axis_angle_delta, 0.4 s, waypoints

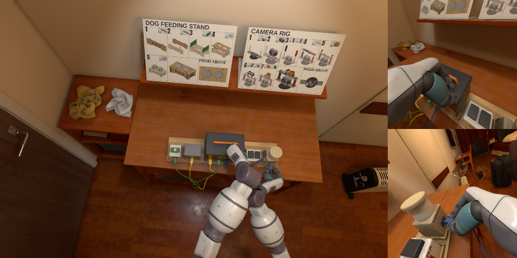R 956 -304 807, 77 -27 -58, -34 -94 -1, 0, tips 21 41 153, 25 68 155, 9 56 79. L 1059 -123 926, 27 -39 -88, -83 -56 0, 7, tips 21 -38 153, 23 -78 155, 9 -54 93. Base. Camera 728 194 2181, 37 -8 -93, -19 -98 1

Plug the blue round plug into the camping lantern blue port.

right position: 0.5 0.0 0.0; rotation: 0.17 0.99 0.02 0.1; gripper: 0.0; thumb: 0.2 1.1 -0.3; index: 0.2 -1.3 -0.5; middle: 0.0 0.0 0.0
left position: 0.2 -0.1 -0.9; rotation: 0.89 -0.12 0.45 0.3; gripper: 1.1; thumb: -0.2 0.3 0.1; index: 0.0 0.0 0.0; middle: 0.0 0.0 0.0
base: 0.0 0.0 0.0
